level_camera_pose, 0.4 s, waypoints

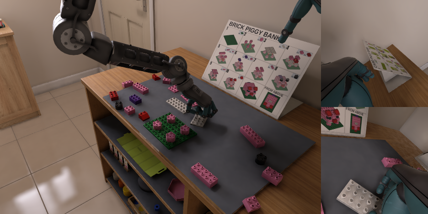R 145 591 771, 1 100 0, 90 -1 -43, 23, tips 16 20 106, 17 74 107, 6 43 74, -10 40 66. L 313 207 515, 0 100 0, -60 0 80, 96, tips 15 12 123, 21 -106 124, 4 -106 125, -13 -107 122. Base. Camera 614, -1 58 82, 100 1 0
R536648443501600500590499457023t500500500i500500500m500500500r500500500 L578552379500600500440500580096t500500500i500500500m500500500r500500500 B500500500

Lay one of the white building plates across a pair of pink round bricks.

R536651443502600500590499457024t500499500i500501501m500500501r500500501
